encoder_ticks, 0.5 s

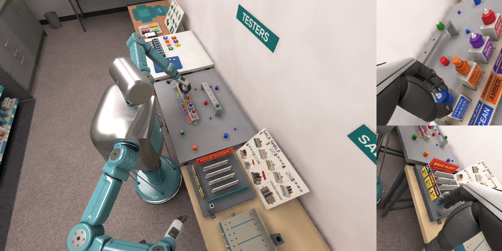R joints 123 116 -113 108 113 -80 -67, 280 -484 188, 0 0 -100, 51 86 0, 96, tips 15 -12 123, 21 106 124, 4 106 125. L joints 55 117 -94 124 65 -9 20, 272 490 101, 0 0 -100, -100 10 0, 19, tips 15 -28 124, 24 -63 126, 6 -63 125. Torso joints 341. Base. Camera 355 -535 1114, -4 56 -83, 100 4 -2
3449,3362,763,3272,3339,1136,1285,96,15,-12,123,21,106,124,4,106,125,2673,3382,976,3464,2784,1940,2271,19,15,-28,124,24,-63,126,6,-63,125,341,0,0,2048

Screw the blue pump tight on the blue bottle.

3449,3362,763,3272,3339,1136,1285,96,15,-12,123,21,106,124,4,106,125,2268,3400,1224,3429,2856,2147,2226,4,16,-46,119,22,-52,122,6,-57,123,341,0,0,2048
